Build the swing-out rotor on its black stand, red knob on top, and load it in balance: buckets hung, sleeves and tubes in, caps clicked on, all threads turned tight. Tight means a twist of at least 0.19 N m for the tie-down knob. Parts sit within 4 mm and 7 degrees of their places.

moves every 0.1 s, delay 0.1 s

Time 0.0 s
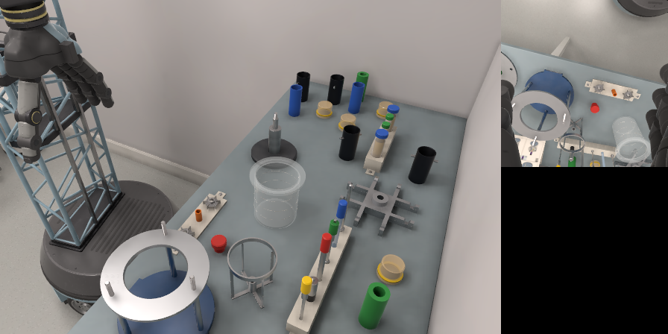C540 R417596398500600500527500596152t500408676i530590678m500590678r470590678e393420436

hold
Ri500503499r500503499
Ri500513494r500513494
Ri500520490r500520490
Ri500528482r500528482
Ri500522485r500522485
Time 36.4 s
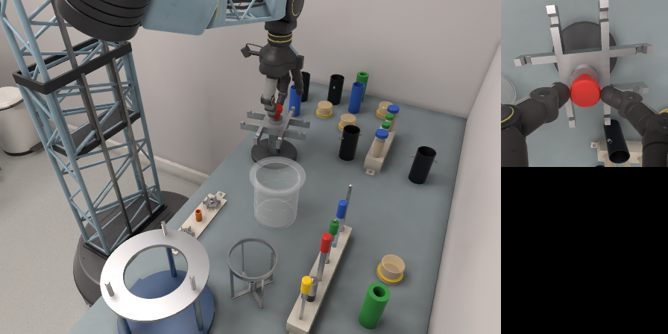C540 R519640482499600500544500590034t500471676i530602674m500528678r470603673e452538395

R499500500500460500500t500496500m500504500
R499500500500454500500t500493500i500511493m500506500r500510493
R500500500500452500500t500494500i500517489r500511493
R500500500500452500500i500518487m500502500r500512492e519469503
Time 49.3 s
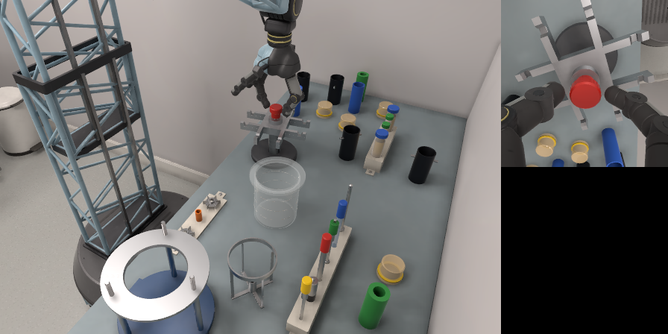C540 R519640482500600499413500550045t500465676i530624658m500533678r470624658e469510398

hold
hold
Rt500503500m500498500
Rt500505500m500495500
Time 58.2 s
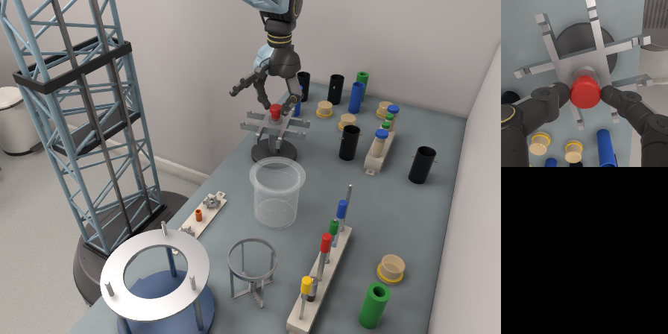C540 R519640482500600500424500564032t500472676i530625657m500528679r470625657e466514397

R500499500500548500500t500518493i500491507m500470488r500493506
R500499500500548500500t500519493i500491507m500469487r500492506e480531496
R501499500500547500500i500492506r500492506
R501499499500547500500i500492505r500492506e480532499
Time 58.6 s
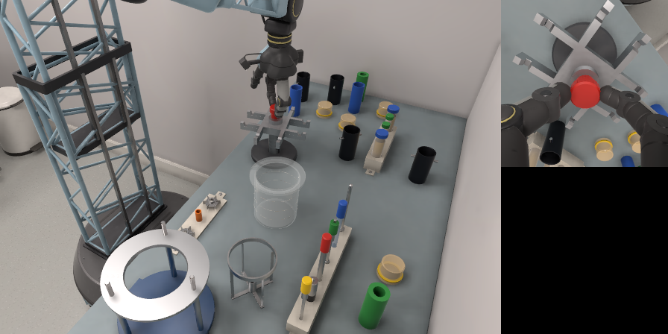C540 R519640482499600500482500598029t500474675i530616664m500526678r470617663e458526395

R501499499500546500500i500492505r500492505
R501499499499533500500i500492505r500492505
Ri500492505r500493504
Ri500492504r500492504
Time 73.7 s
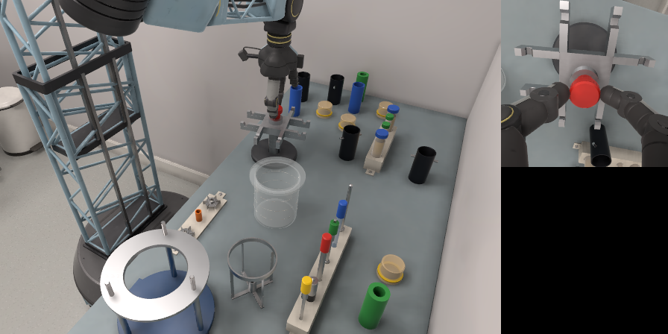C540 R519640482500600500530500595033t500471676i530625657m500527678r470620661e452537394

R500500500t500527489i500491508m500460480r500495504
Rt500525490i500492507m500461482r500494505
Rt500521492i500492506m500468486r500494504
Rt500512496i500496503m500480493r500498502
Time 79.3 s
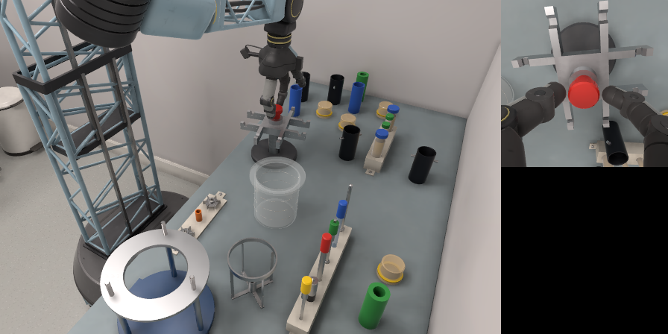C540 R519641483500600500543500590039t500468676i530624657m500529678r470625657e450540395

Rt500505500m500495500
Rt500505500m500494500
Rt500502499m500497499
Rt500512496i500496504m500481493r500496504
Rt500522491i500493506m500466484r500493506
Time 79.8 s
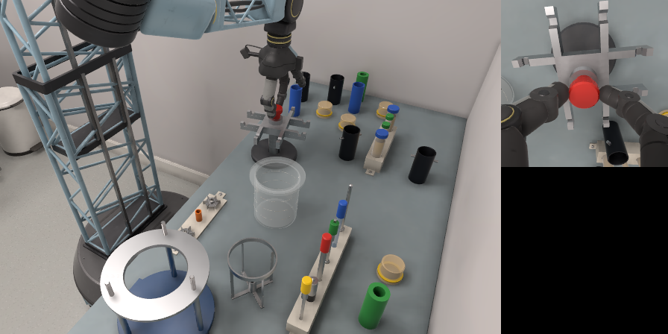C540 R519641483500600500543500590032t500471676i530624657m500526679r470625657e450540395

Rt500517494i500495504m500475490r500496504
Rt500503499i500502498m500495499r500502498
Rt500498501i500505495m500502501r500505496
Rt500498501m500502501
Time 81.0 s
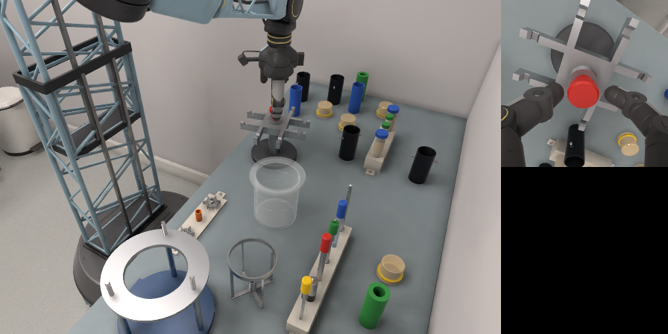C540 R519641483500600500491500600046t500464676i530625657m500533679r470624657e456531395

R500499500500453500500e517472503
R500500500500453500500
R500500500500454500500
R499500500500454500500
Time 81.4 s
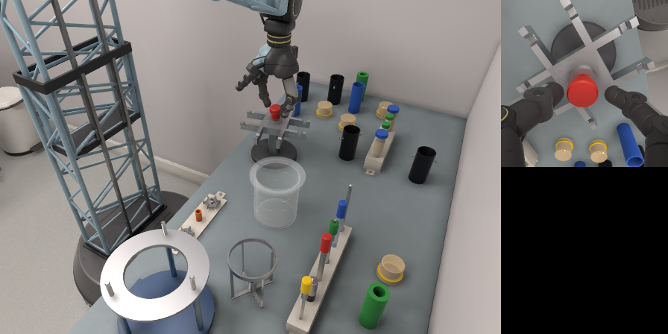C540 R519641483500600499431500572046t500464676i530625657m500533679r470624657e464519396

R499500501500454500500e517475508
R500500500500453500500
R500500500500453500500
R501499500500453500500e517474511
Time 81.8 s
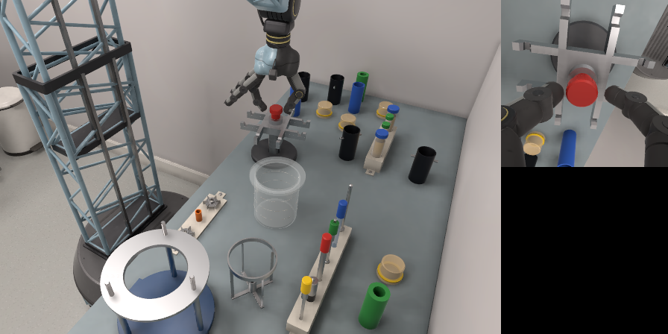C540 R519641483500600499401500513046t500464676i530625657m500533679r470624657e471508399

R500499500500454500500
R499500500500454500500e515476511
R499500500500453500500
R499500500500453501500e516477514
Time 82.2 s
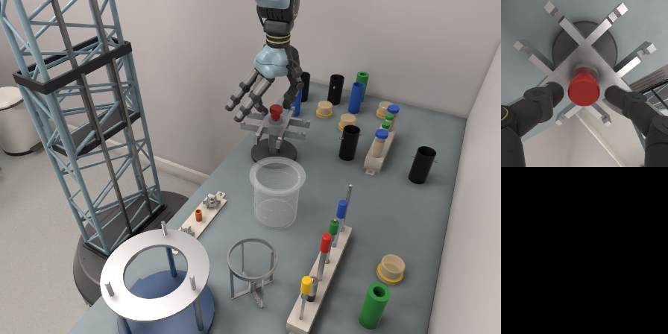C540 R519641483501600500414500449046t500464676i530625657m500533679r470624657e478497404

R500499500500455501500
R500499500500469500500
R500499500500486500500
hold
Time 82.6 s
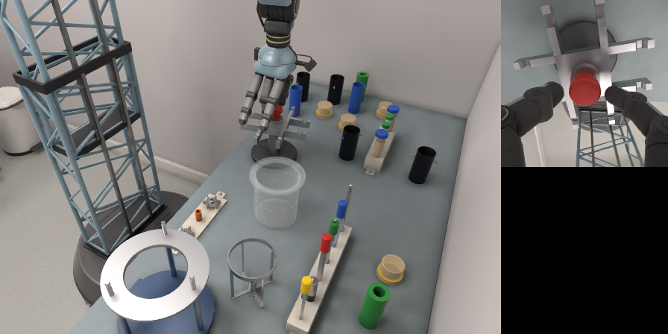C540 R519641483501600500452500412046t500464676i530625657m500533679r470624657e485488410

hold
R502501499t500502500m500498500
R504501498t500505500m500494500
Rt500506500
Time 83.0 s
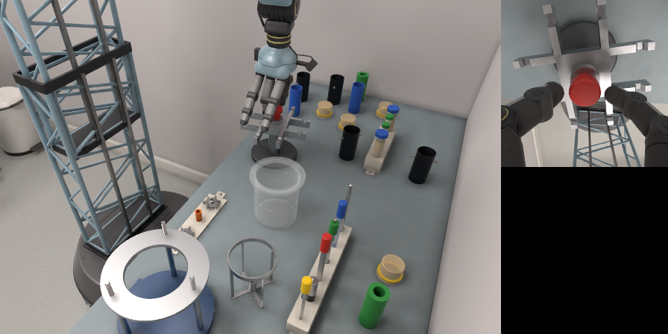C540 R519641482500600500452500412045t500465676i530625657m500533679r470624657e485488410

Rt500506500m500494500
Rt500506500m500494500
R500500500500503500500t500506500m500494500
R501500500500519500500t500501500m500497499e493511493
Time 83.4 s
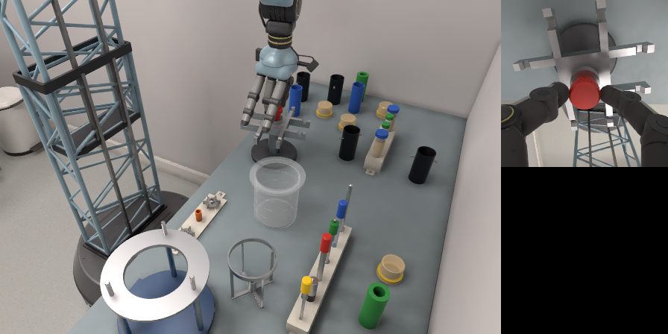C540 R520641482500600500452500412033t500471676i530625657m500527679r470624657e485488410

R501500500500535500500t500511496i500497502m500482493r500498502
R500501500500544500500t500521492i500494505m500466485r500495505e483523483
R500501500500546500500t500528487i500493506m500456477r500492506
R500500501500547500500t500527488i500492506m500457478r500492507
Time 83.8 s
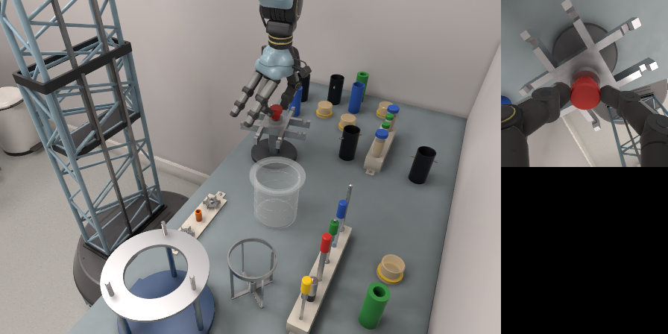C540 R520641482500600500416500445029t500473676i530621660m500526678r470621660e481494406

R500500501500547499500t500527488i500492506m500456478r500492506e483524487
R500500501500546499500i500492506r500492506
R501500501500546500500t500526489i500492505m500457479r500492505e481529488
R501500502500546500500i500492505m500456478r500492505
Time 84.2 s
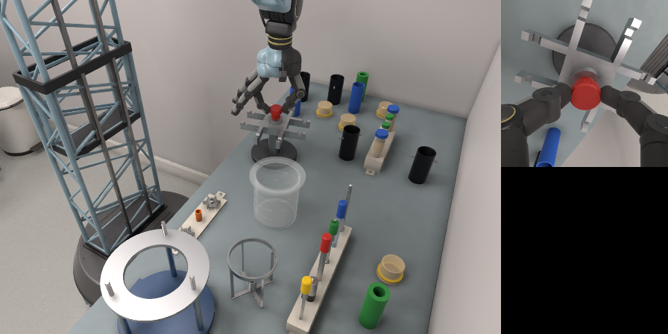C540 R520641482500600499400500509028t500474675i530612667m500526678r470612668e474503401

R501500502500546499500i500492505r500492505
R502501502500546499500i500492505r500492505
R502501502500543499500i500492505e483527493
R503501502500528499500
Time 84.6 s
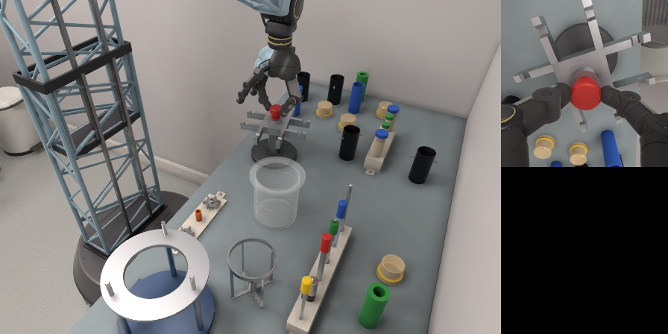C540 R519641482499600500432500573028t500474675i530601674m500526678r470601674e465517396

hold
hold
hold
R503500502500513499500t500528488i500500499m500453476
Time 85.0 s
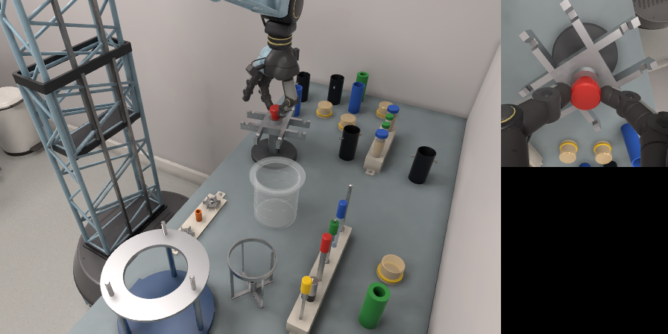C540 R519641482499600500440500580028t500474675i530598676m500526678r470600675e464519396

R503500502500524499500
R503501501500520500500
R504501501500508500500t500529487i500497501m500453475
hold
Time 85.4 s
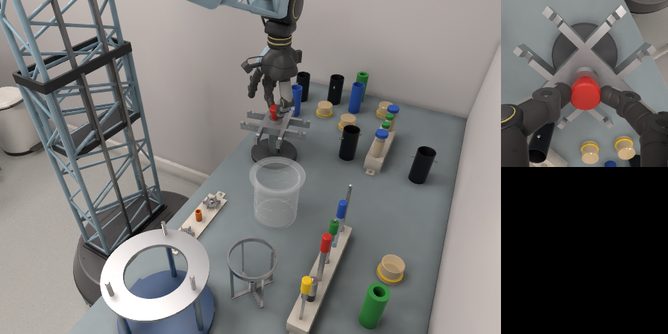C540 R519641482499600500461500592028t500474675i530597675m500526678r470600675e461523395

hold
R504500501500517499500e493515500
R504500501500531499500
R504500501500526499500
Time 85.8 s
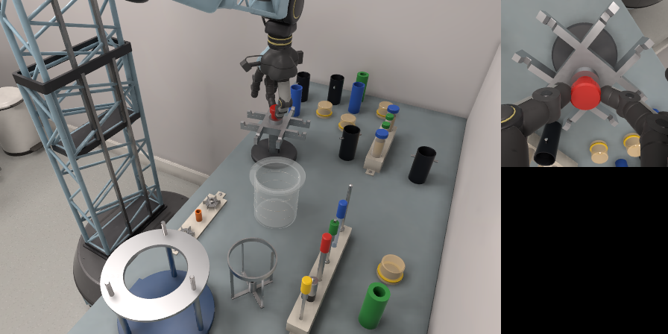C540 R519641482499600500475500597028t500474675i530595676m500526678r470600675e460525395

hold
hold
hold
R504501500500518500500
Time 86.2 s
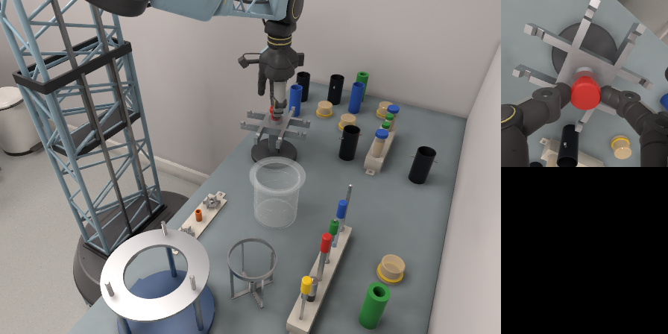C540 R519641482499600500491500600028t500474675i530595676m500526678r470600675e457529395

R504501501500536500500
R504500500500533499500e487523501
R504500500499516499500e494513501
hold
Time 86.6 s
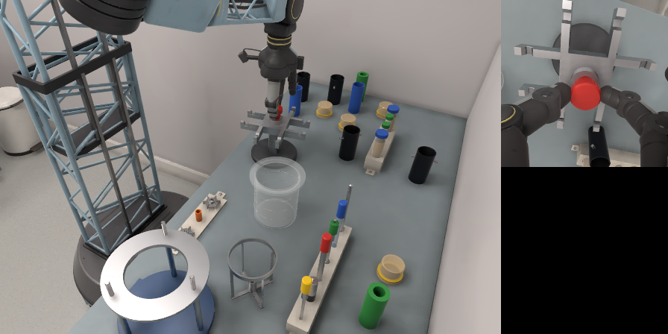C540 R519641482499600501527499596028t500474675i530595676m500526678r470600675e453536395

hold
R504500498500507499500
R504500498500513500500
R504500498500511500500
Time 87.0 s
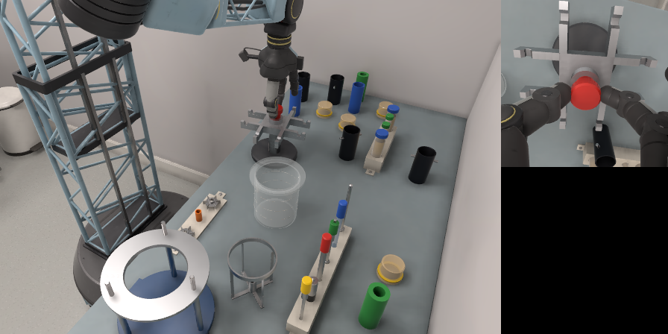C540 R519641483500600501534499594028t500474675i530595676m500526678r470600675e452537395

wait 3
Rt500522491m500463483
Rt500508498m500486496
Rt500499500m500500501
Rm500501500
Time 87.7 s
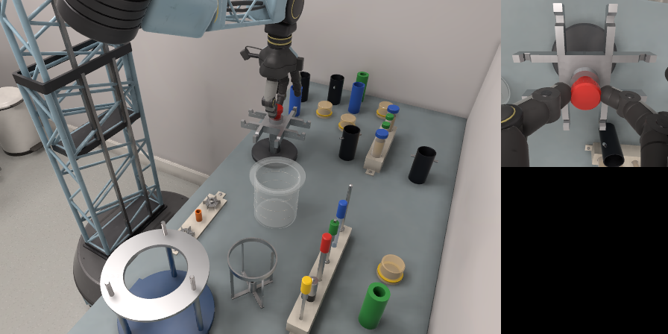C540 R519641483499600501540499592029t500474675i530595676m500526678r470600675e451539395

Rt500499500
R501499499t500499500m500499499
R500490500499495500500t500497500m500501499
R499480500499490500500t500493500i500510495m500504499r500508495
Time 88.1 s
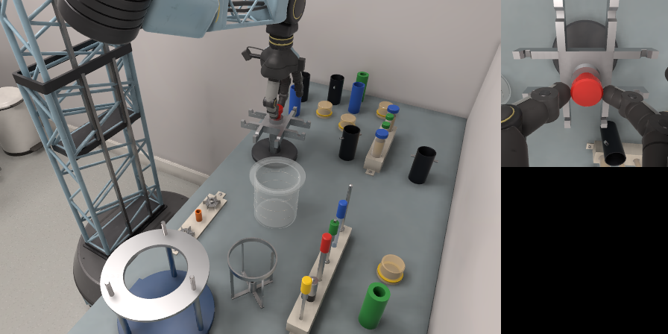C540 R520641482500600501540500592034t500473675i530595676m500530679r470600675e452539395

R500469499500486500500t500492500i500519489m500506499r500514491
R500463500500483500500i500520488m500505500r500515491e504471494
R500460500500481500500t500496500i500519487m500502500r500514490
R499460501500481500500i500513490r500512490
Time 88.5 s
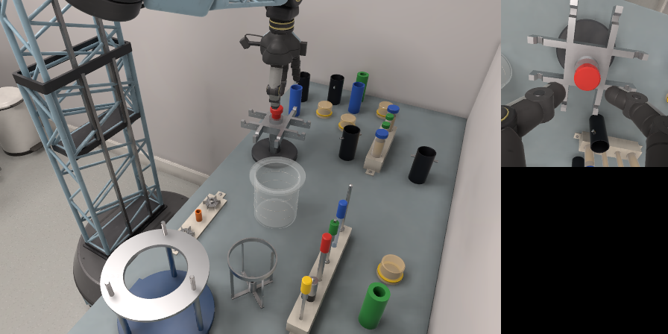C540 R520628482500600500519500598047t500465676i530612666m500535678r470613666e454526392

R500460500500481500500r500509492
R500460500500482501500i500505496r500506495e504465497
R500460500500482501500e502470498
R500462501500483501500
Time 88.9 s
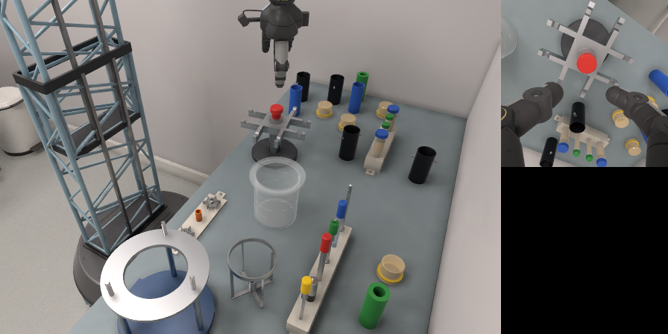C540 R520613482500600500496500600048t500464676i530623658m500535678r470623658e455514391

R500469500500486500500
R500477500500489500500
R499488500
R500496500
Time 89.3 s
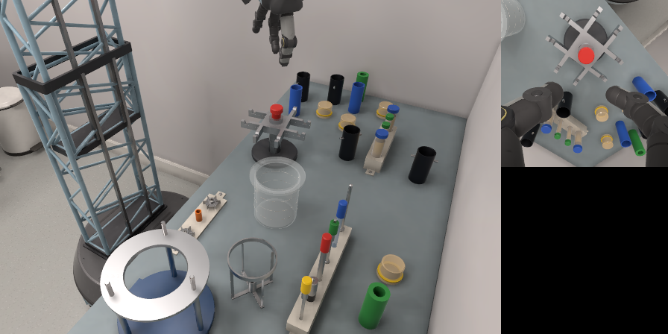C540 R520600482500600500475500597048t500464676i530624657m500535678r470624657e455504390

hold
hold
B499500500
B490500501
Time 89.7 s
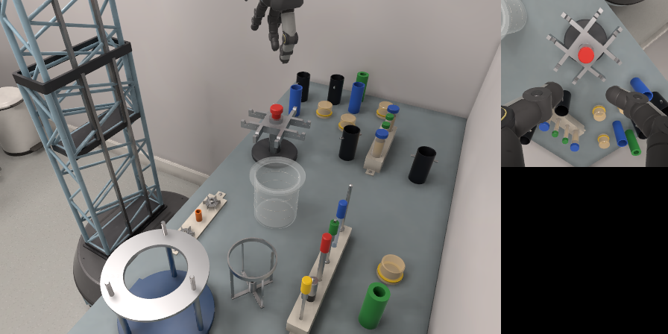C540 R520599482500600500474500596048t500464676i530624657m500535678r470624657e455503390

B476500500
B464500496
B463501490
B473501490
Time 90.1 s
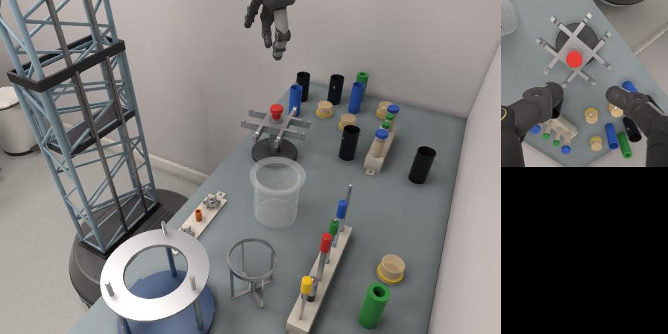C540 R514599489500600500472500596048t500464676i530624657m500535678r470624657e450503396

hold
hold
hold
hold
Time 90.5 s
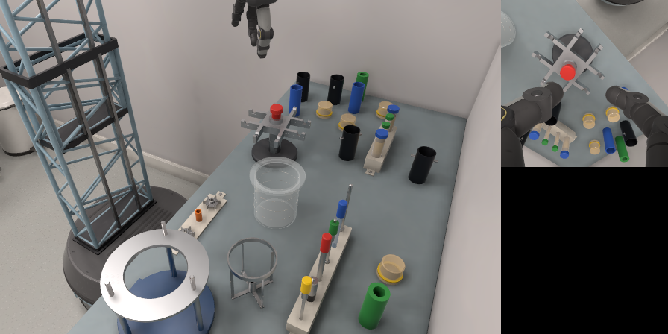C540 R507599489500600500474500597048t500464676i530624657m500535678r470624657e441503398

hold
hold
hold
hold
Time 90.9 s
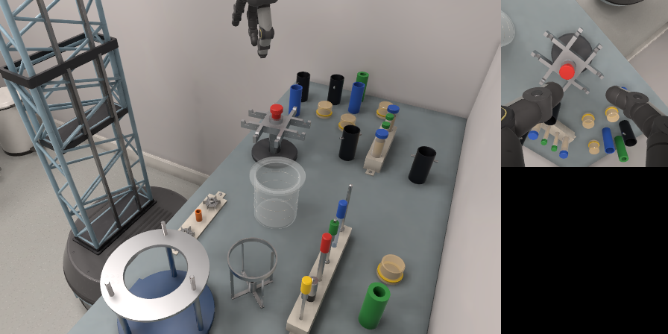C540 R507599490500600500474500597048t500464676i530624657m500535678r470624657e442503398

hold
B500500500
R501500500
R502501500500498499500
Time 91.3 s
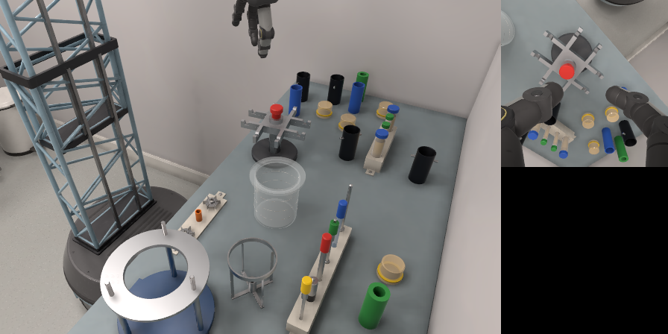C540 R507599490500600500474500597048t500464676i530624657m500535678r470624657e442503398

R504502500500497499500
R505503500499496498500e504496501
R507504501499494498500e506492502
R509504501499492497500e507489503
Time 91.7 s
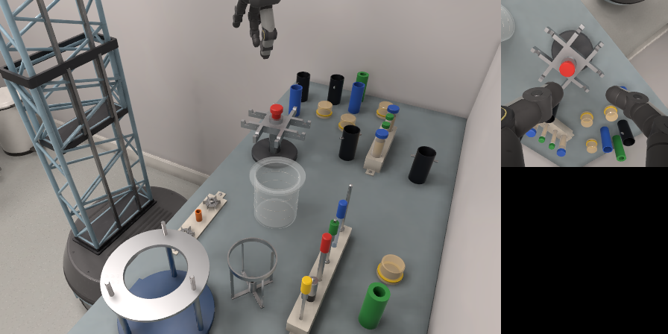C540 R509600490502600499469501595048t500464676i530624657m500535678r470624657e444502399

R511505501499491497500e508491504
R512505500499490496500e508490504
R514506501499489496500e509490505
R516506500498487495500e511486506
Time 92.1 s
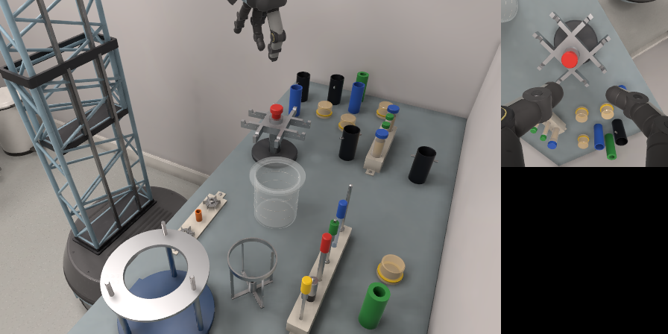C540 R513602490506600499459504591048t500464676i530624657m500535678r470624657e446499400

R517508500498485495500e511489507
R519505500498483494500e511482507
R519507500497482494500e513485509
R521506500496481493500e514482510
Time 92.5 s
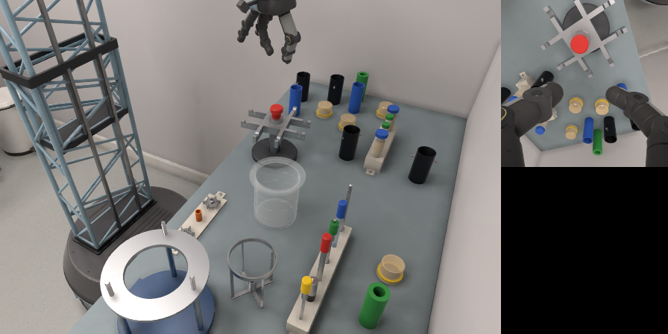C540 R520605490513599498441510580048t500464676i530624657m500535678r470624657e451493403

R523507501496480493500e514482510
R524505500496478493500e513480510
R524504500495476493500e514480512
R525503499494475492500e513478512
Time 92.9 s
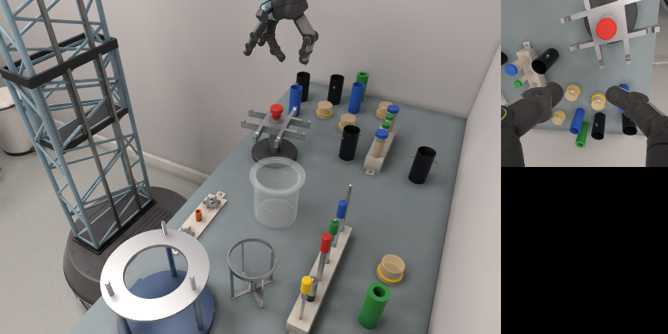C540 R530608490523597497422520559048t500464676i530624657m500535678r470624657e457486407

R525503500493474492500e515478515
R525502501493472493500e515477516
R526500501492471493500e514476516
R526498500491470492500e514475518
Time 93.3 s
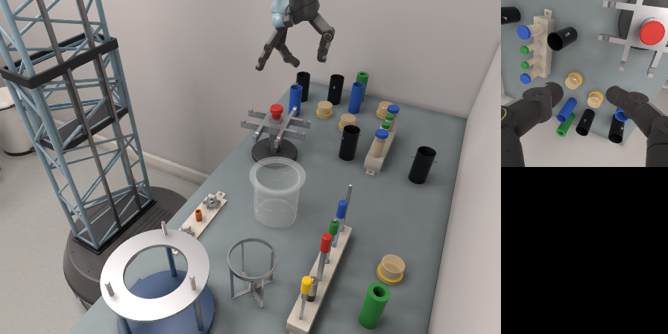C540 R542609490535594499408534518048t500464676i530624657m500535678r470624657e465474415

R525496501490469492500e513475519
R524494502489468492500e513474520
R523494502489467492500e512474521
R523493502488466493500
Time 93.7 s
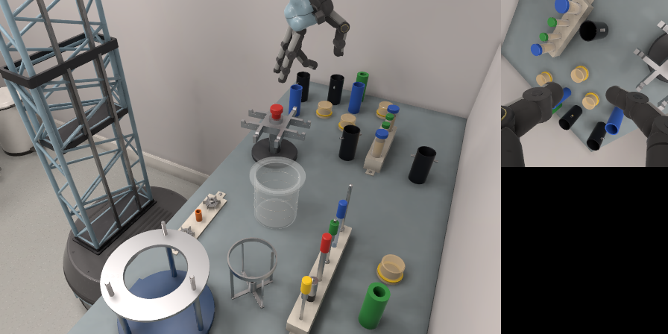C540 R552608490543590502412543477048t500464676i530624657m500535678r470624657e470466422

R522491502487465493500
R520488503487465493500
R518487502487465493500
R516486501486464493500
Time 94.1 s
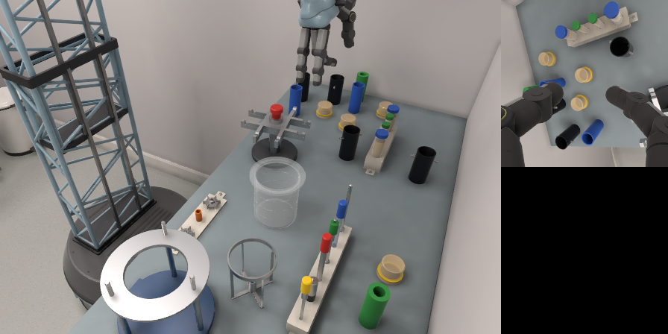C540 R561604492549587510440542431048t500464676i530624657m500535678r470624657e475455431

R515485502486464494500
R513484502485464494500
R511482501485464495500
R509480500485464495500
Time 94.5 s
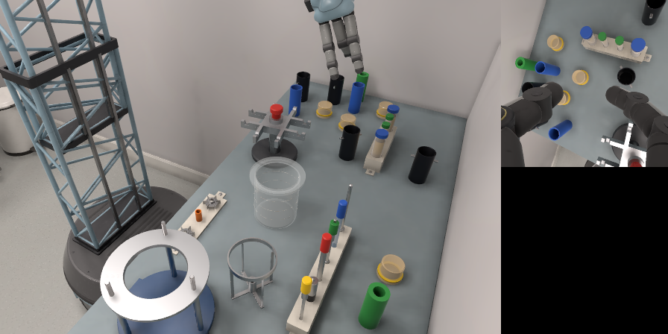C540 R567598493550585518488527405048t500464676i530624657m500535678r470624657e478444442

R508478499485464496500
R506478499486465496500
R504476498486465497500e499475529
R502475496486466498500e499475531
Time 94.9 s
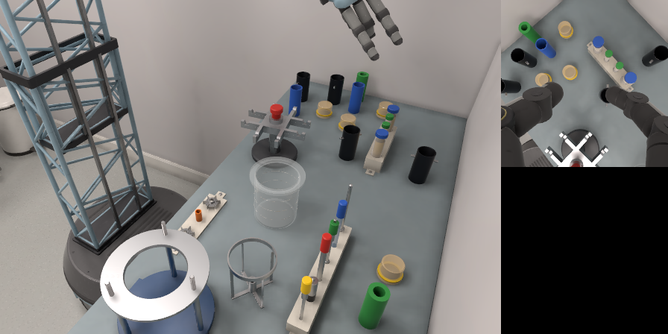C540 R571589493544586524539506408048t500464676i530624657m500535678r470624657e478433454

R501472495486466498500e498474532
R500472494487467498500e496476530
R498471492487468499500
R497470491488470500500e493479528
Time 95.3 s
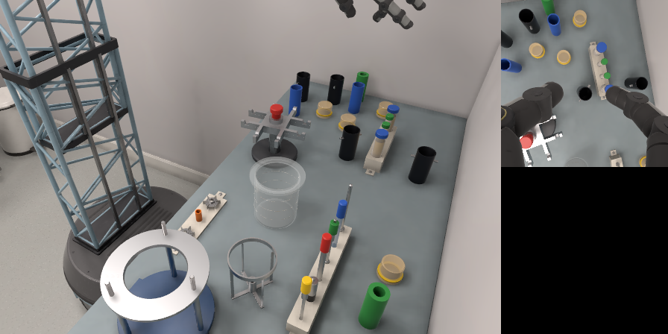C540 R571577490534590526581486443048t500464676i530624657m500535678r470624657e476421468

R495469491488471501500e493479528
R495468490488472501500e492480527
R494467489489473502500e491482525
R494468488490475502500e491484523
